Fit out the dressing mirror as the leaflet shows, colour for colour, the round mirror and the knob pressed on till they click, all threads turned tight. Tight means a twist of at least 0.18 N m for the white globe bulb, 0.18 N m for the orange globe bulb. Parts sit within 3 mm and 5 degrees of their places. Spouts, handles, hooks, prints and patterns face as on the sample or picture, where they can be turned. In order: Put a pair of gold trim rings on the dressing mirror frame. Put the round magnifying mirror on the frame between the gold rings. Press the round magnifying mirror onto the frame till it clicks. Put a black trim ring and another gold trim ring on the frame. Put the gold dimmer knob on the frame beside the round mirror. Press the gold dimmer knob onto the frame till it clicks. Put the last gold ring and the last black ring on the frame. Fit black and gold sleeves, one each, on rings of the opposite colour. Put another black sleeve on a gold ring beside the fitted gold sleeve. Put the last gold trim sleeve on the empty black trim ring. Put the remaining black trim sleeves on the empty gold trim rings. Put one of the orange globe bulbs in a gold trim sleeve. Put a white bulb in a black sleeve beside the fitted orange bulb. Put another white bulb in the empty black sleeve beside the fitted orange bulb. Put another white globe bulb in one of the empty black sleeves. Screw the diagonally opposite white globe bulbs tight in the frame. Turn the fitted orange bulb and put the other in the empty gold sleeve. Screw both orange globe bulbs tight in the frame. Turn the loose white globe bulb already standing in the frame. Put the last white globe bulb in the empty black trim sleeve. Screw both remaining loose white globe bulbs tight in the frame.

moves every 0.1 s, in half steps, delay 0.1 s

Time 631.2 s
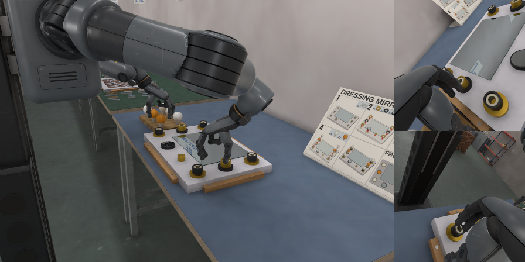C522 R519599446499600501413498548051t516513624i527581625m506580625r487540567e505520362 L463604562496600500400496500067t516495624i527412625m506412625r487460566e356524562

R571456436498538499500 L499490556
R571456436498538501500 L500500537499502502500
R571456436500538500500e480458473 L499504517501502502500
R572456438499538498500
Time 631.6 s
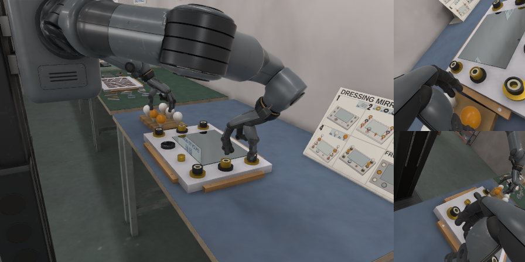C522 R535589432499600501430499572051t516513624i527581625m506580625r487540567e500511354 L463602572494600500400494503067t516495624i527412625m506412625r487460566e360518564

R570458438498536499500
R565460442498534501500 L498500501
R550468457500528500500
R537476469499520498500
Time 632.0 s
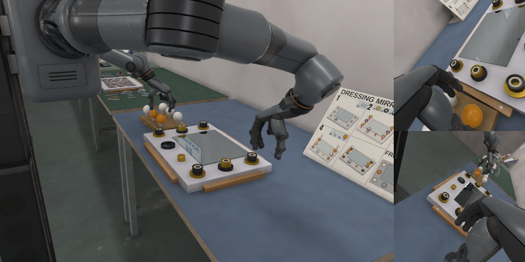C522 R550580419500600500452499588051t516513624i527581625m506580625r487540567e496506351 L463602572493600501400493504067t516495624i527412625m506412625r487460566e360518564

R518490482498510501500
hold
hold
hold
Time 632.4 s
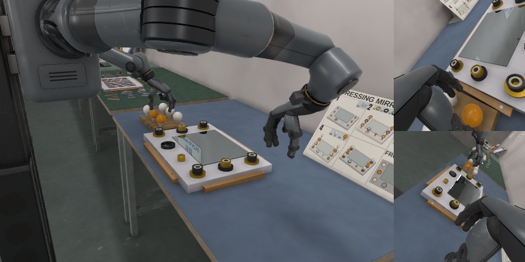C522 R553578416499600500458500591051t516513624i527581625m506580625r487540567e496505351 L463602573493600501400493504067t516495624i527412625m506412625r487460566e360518564

L501518502t500495500i500504500m500505500
L502538506
L502546508t500495500i500504500m500505500
L501544504t500496500i500504500m500505500
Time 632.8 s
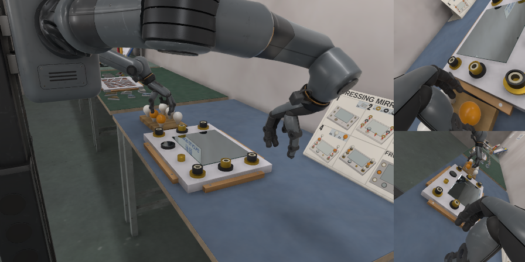C522 R553578416500600500458500591051t516513624i527581625m506580625r487540567e496505351 L463609573493600500400493504058t516490624i527416625m506416625r487460566e360524564

L500534500t500496500i500504500m500505500
L499522498t500496500i500505500m500505500
L500510500t500496500i500505500m500505500
L500504500t500496500i500505500m500505500
